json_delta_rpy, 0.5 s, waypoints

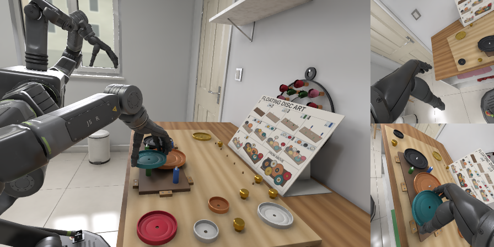R 338 -330 95, 2 2 -100, 87 49 3, 96, tips 15 -13 122, 21 107 124, 4 106 125, -13 101 121, -28 100 104. L 279 248 348, 0 0 -100, -100 0 0, 96, tips 15 12 123, 21 -106 124, 4 -106 125, -13 -107 122, -28 -104 102. Base. Camera 158 -883 372, 46 84 -27, 89 -46 7

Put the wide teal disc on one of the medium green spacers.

{"right": {"position": {"x": 0.6, "y": 0.4, "z": -3.3}, "rotation": {"roll": 0.0, "pitch": 0.1, "yaw": 0.0}, "grip": 0.93, "thumb": {"thumb_x": -1.4, "thumb_y": 11.1, "thumb_z": 2.4}, "index": {"index_x": -1.0, "index_y": -10.2, "index_z": 3.1}, "middle": {"middle_x": 1.2, "middle_y": -8.4, "middle_z": 1.1}, "ring": {"ring_x": 0.0, "ring_y": -2.4, "ring_z": 0.7}}, "left": {"position": {"x": 0.1, "y": 0.0, "z": 0.0}}}
